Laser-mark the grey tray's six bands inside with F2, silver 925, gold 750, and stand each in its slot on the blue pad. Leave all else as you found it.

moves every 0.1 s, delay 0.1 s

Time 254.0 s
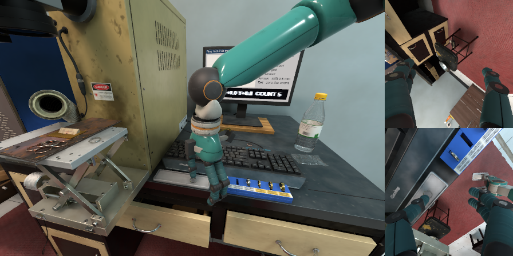C523 R502571320500600500552500415076t500453645i512546646m488546647e566473326 L430613178460557572473568432126t500575645i512426647m488426647e482516107 E466523

R495497505502488498500t500511489i500488486m500488487
R493496507503485497500t500512486i500488486m500487485
R494497507503483496500t500511489i500490491m500489490
R493495508503482497500t500508494i500489497m500490496
R493495508503482497500i500490499m500490499
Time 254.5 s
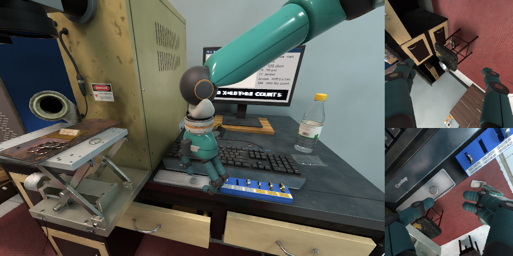C523 R506568325504600504570500429047t500466632i512531632m488531632e567470329 L437611180460557572474568431126t500575645i512426647m488426647e490515109 E466523

R493496508503482497500t500503500i500489500m500489500
R493496508503483497500t500504500i500495500m500495500
R493496507503484497500t500507500i500496500m500495500
R495497506503487497500
R497498504502492498500t500504500
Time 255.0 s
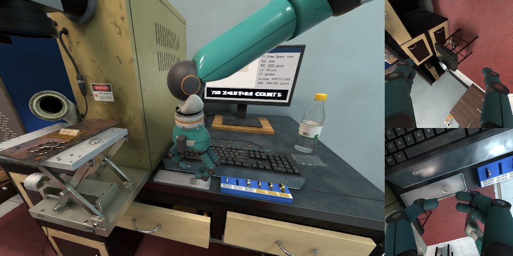C523 R502566329506599511588499453029t500473630i512519631m488520631e562469329 L437611180459557572474568431126t500575645i512426647m488426647e490515109 E466523

Rt500504500i500499500
hold
Rt500500499i500498499m500499499
Rt500502498i500497498m500497498
Rt500502500i500500499m500501500
Ri500501501m500501501
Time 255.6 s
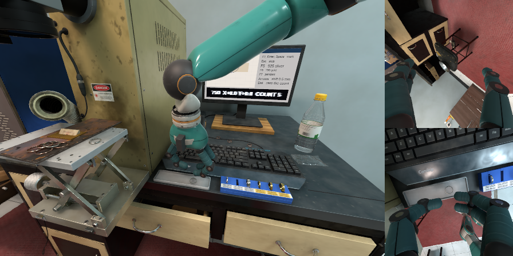C523 R501565331508599513592498462019t500480629i512516630m488516630e561468329 L437611180459557572474568431126t500575645i512426647m488426647e490515109 E466523

hold
Ri500501501
hold
R501501500
R502506503
R503512505
R503517507
